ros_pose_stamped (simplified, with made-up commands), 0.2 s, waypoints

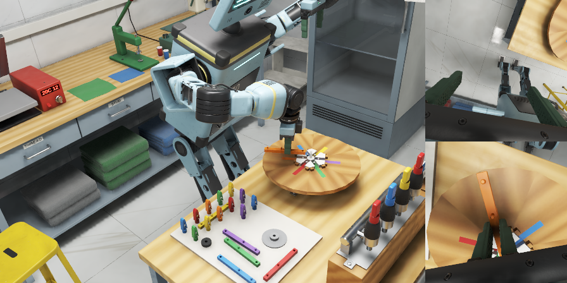R 402 -139 120, -1 -1 -100, -40 91 0, 13. L 276 257 399, 0 0 -100, 0 -100 0, 110. Base. Camera 1028 -1241 1023, -55 62 -56, 78 61 -8
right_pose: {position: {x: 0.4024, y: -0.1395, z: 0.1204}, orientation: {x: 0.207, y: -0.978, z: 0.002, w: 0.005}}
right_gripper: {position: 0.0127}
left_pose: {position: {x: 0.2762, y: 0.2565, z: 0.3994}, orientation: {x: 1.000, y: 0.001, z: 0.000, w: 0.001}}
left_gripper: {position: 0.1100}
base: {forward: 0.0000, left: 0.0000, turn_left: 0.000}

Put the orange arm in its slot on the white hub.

right_pose: {position: {x: 0.4050, y: -0.1389, z: 0.1048}, orientation: {x: 0.207, y: -0.978, z: 0.002, w: 0.005}}
right_gripper: {position: 0.0000}
left_pose: {position: {x: 0.2765, y: 0.2566, z: 0.3995}, orientation: {x: 1.000, y: 0.001, z: 0.000, w: 0.001}}
base: {forward: 0.0001, left: 0.0004, turn_left: 0.000}
